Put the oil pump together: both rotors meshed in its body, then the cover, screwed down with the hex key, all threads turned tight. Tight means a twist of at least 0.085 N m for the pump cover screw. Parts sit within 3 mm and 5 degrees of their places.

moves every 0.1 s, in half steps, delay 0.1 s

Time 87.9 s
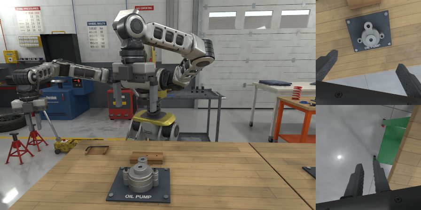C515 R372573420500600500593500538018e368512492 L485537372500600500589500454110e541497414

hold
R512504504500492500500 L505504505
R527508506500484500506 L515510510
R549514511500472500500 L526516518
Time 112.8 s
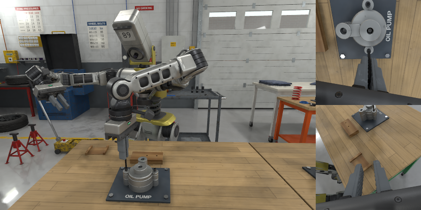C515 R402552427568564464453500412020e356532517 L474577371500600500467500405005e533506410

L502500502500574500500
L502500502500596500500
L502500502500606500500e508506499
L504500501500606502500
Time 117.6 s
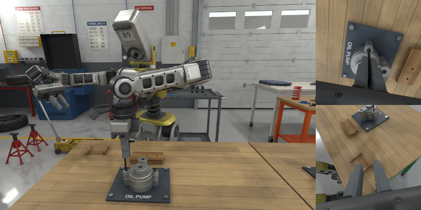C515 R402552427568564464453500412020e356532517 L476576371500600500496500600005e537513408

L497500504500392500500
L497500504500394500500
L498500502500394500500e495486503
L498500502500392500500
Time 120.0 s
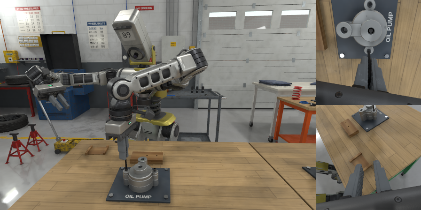C515 R402552427568564464453500412020e356532517 L474577371500600500474500404005e533505410

L500500500500528500500
L502500500500548500500
L502500502500574500500
L502502502500596500500
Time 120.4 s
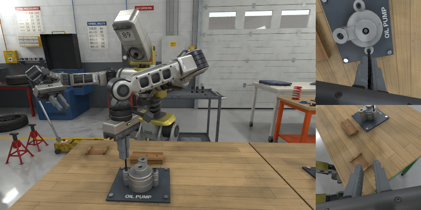C515 R402552427568564464453500412020e356532517 L474577372500600500453500412005e534506409

L504502501500606500500
L504502501500606500500e506506499
L504502501500606500500
L502502498498608500500
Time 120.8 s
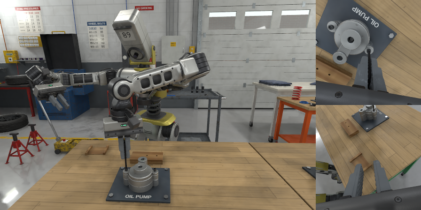C515 R402552427568564464453500412020e356532517 L475577372500600501405500469005e535509409

L502502498500608500500
L503502496500606502500
L503502496500606502500
L501502496500606502500e504508499
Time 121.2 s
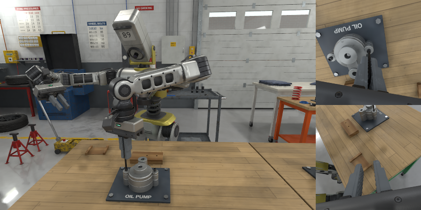C515 R402552427568564464453500412020e356532517 L476577372500600501417500556005e537511408

L501502496500606500500
L499502496500608502500
L499502496500608502500
L499502496500606502500e502502500
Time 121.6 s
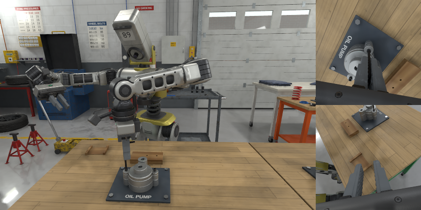C515 R402552427568564464453500412020e356531517 L476577371501600501484500599005e537513408

L497502495500606502500
L496502497500608500500
L494502497500608500500
L494502497500606502500
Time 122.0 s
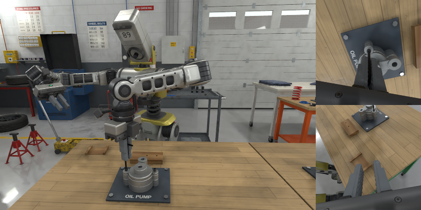C515 R402552427568564464453500412020e356532517 L476577370501600500561500580005e537514408

L494502499502606502500
L494502499502606500500
L494502501500608500500e496502499
L496502501500608502500
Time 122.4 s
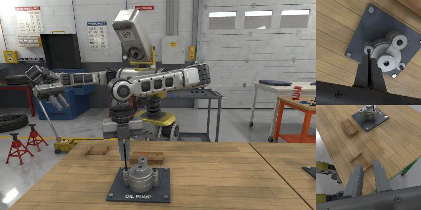C515 R402552427568564464453500412020e356531517 L475577370501600500599499511005e537517407

L496502501500606500500
L495502503502602500500
L497502504502584500500
L498502502500562500500
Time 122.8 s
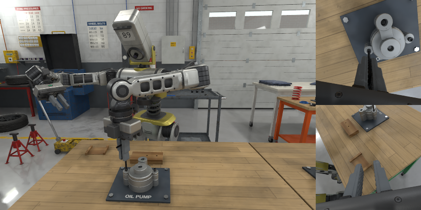C515 R402552427568564464453500412020e356532517 L474577370500600500579500438005e536518407

L500502502500534500500
hold
hold
L500496500
L500490500500496500500
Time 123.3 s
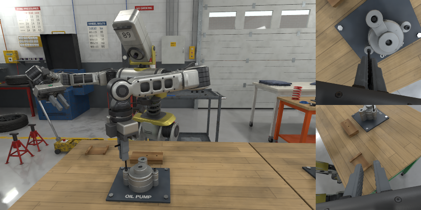C515 R402552427568564464453500412020e356532517 L474577370500600499564500423005e537519407

L500488500500476500500
L500494500500452500500e498488502
L502500498500426500500
L502500498500404500500
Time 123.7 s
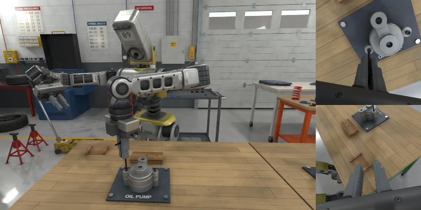C515 R402552427568564464453500412020e356532517 L474576370500600500577500436005e536517407

L504500499500394500500
L504500499500392500500
L504500501500392500500e502490502
L504500501500392500500
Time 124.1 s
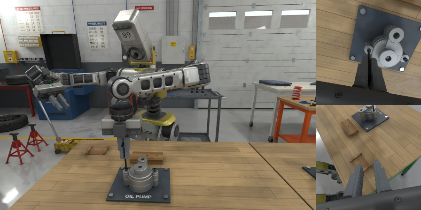C515 R402552427568564464453500412020e356532517 L475576370500600500600500508005e537516407

L502498502500394500500
L504500503500394500500
L502500502500392500500
L502500502500392500500e502490502
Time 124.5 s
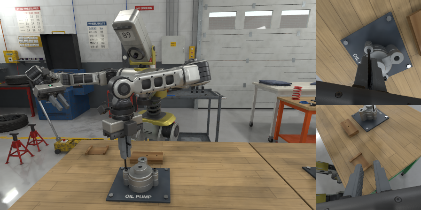C515 R402552427568564464453500412020e356532517 L476576371500600500563499578005e537515408

L499500504500392500500
L499500504498392500500
L499500504498392500500
L500500502500392500500e499486504
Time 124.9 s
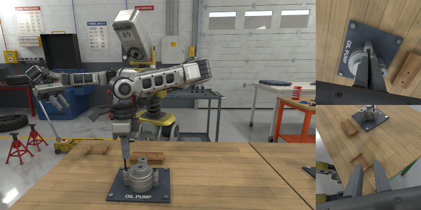C515 R402552427568564464453500412020e356532517 L476576371500600500486500599005e537513408

L500500502500392500500
L497498504500392500500
L495500503500394500500
L496500501500394500500
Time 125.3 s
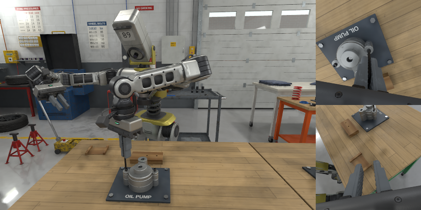C515 R402552427568564464453500412020e356532517 L476576372500600500418500557005e537510409

L496500501500392500500e494486503
L496500499500392500500
L496498499500392500500
L498500498500392500500
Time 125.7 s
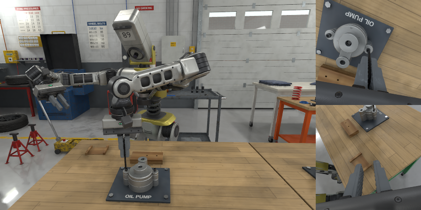C515 R402552427568564464453500412020e356531517 L475576372500600500402500480005e535508409

L498500498500392500500e491484505
L496500497500396500500
L498498498500416500500
L500500498500440500500
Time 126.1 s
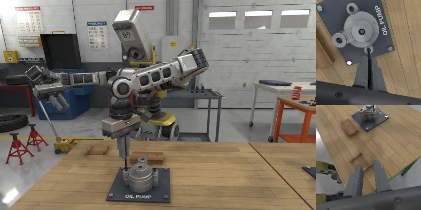C515 R402552427568564464453500412020e356532517 L474576372500600500440500420005e533505410

L500500500500466500500
hold
L500500500
hold
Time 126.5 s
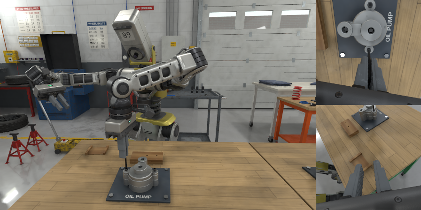C515 R402552427568564464453500412020e356532517 L474576371500600500474500403005e533505410

hold
L500504500
L500506500
L500508500
L500506500
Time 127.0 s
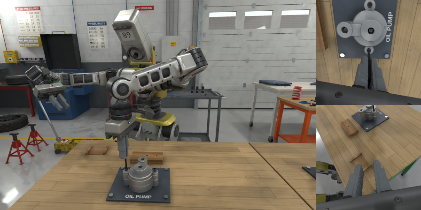C515 R402552427568564464453500412020e356532517 L474576371500600500474500403005e533505410

L500504500500504500500
L500502500500512500500
L500502500500530500500
L502500500500550500500
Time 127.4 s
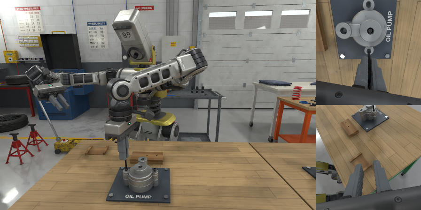C515 R402552427568564464453500412020e356532517 L474577371500600500470500405005e533505410

L502500500500574500500
L502500502500594500500
L504502501500604500500
L504502501500606502500e508506499
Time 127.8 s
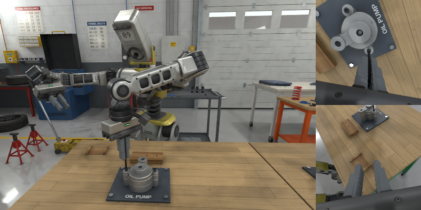C515 R402552427568564464453500412020e356532517 L474577372500600501425501434005e534508409

L504502499500606502500
L502502498498608500500
L502502498498608500500
L503502496500606502500
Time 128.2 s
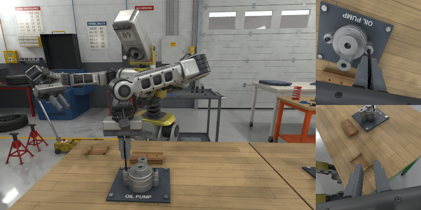C515 R402552427568564464453500412020e356532517 L475577372500600501400500509005e536510409

L503502496500606502500
L501502496498608502500
L501502496498608502500e502504498
L499502496500606502500
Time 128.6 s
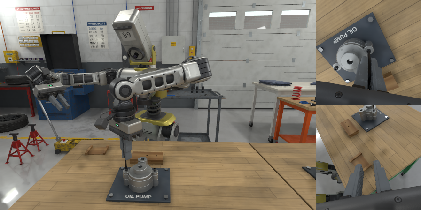C515 R402552427568564464453500412020e356532517 L476577372500600500438500578005e537513408

L499502496500606500500
L497502495500608500500
L497502495500608502500
L497502495500606502500
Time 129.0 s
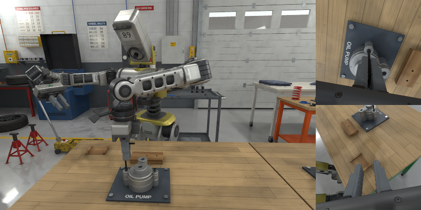C515 R402552427568564464453500412020e356532517 L476577371501600500514500599005e537514408

L494502497500606502500e496506497
L494502497500606500500
L494502499500608500500
L494502499502608502500
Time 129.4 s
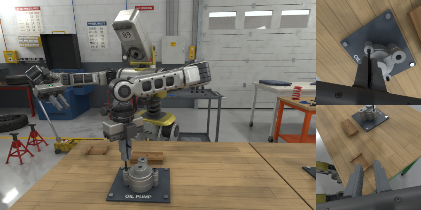C515 R402552427568564464453500412020e356532517 L476577370501600500581500558005e537516407

L494502499502606502500e498502500
L494502501500606500500
L495502503500608500500
L495502503500604500500
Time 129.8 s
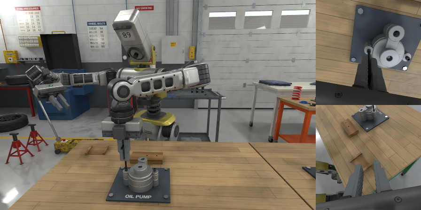C515 R402552427568564464453500412020e356532517 L475577370500600500598500481005e536517407

L498502502500584500500
L498502502502560500500
L500502502502532500500
hold
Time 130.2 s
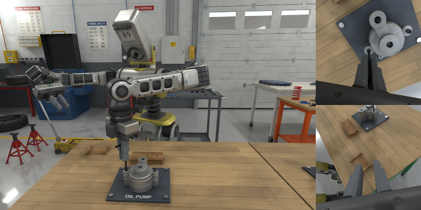C515 R402552427568564464453500412020e356532517 L474577370500600500568500426005e536518407

L500502500
L500502500500500500500
L500500500
L500494500
L500490500500496500500
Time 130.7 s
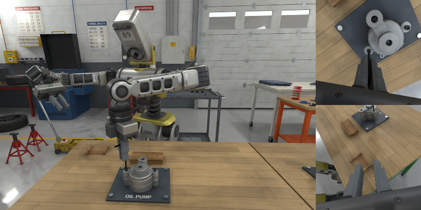C515 R402552427568564464453500412020e356532517 L474577370500600500564500423005e536518407

L500490500500476500500
L500496498500452500500
L502498498500426500500e500490502
L502500498500404500500
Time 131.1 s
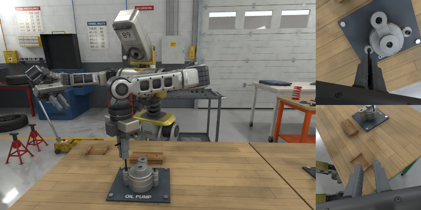C515 R402552427568564464453500412020e356532517 L474576370500600500577500436005e536518407

L504500499500394500500
L504500499500392500500
L504500501500394500500
L504500503500394500500e504488503
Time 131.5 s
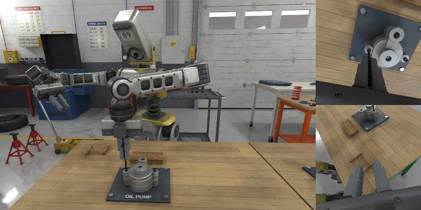C515 R402552427568564464453500412020e356532517 L475576370500600500600500508005e536516407

L504500503500392500500
L502498502500392500500
L502500502500392500500
L502500502498392500500
